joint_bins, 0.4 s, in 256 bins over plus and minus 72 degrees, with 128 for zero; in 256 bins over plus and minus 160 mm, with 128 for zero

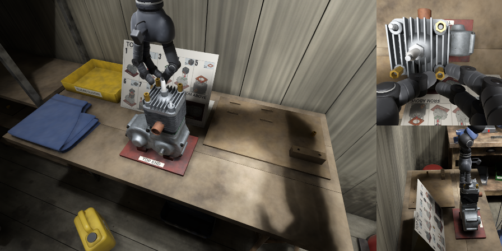R joints 130 3 -103 106 -67 36 116, 578 200 302, -1 1 -100, 17 98 1, 5, tips 0 -16 176, 15 18 178, -15 5 175. Torso joints 611. Base. Camera 134 15 606, 66 15 -74, 21 -98 0

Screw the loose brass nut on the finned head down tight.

135 126 121 128 138 132 55 21 128 129 128 128 123 128 128 131 130 127 128 128 128
